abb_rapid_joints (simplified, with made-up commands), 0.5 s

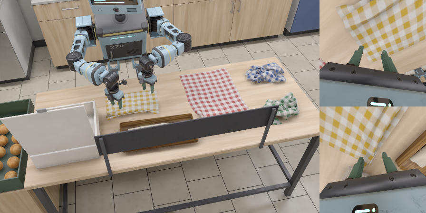R joints 121 16 -88 62 91 -92 -89, 635 -113 90, 0 2 -100, 71 70 1, 50. L joints 124 26 -92 92 93 -89 21, 540 98 88, 2 -1 -100, -71 -71 -1, 50. Torso joints 364. Base. Camera 1962 -65 1386, -69 11 -71, 19 98 -3
T_ROB_R: MoveAbsJ [121.3,16.2,-87.7,61.8,90.9,-92.0,-88.9], v10, fine, tool0;
T_ROB_R: g_MoveTo 49.8;
T_ROB_L: MoveAbsJ [124.4,25.5,-92.3,91.5,93.2,-88.6,20.9], v10, fine, tool0;
T_ROB_L: g_MoveTo 49.7;
Set_torso [364.3];
Set_base [0.0,0.0,0.0];

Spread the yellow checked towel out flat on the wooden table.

T_ROB_R: MoveAbsJ [121.5,18.9,-89.4,64.6,87.5,-93.1,-70.2], v80, fine, tool0;
T_ROB_R: g_MoveTo 40.8;
T_ROB_L: MoveAbsJ [123.5,23.0,-92.6,78.9,93.7,-89.8,-9.4], v150, fine, tool0;
Set_torso [366.4];
Set_base [0.0,0.1,0.0];
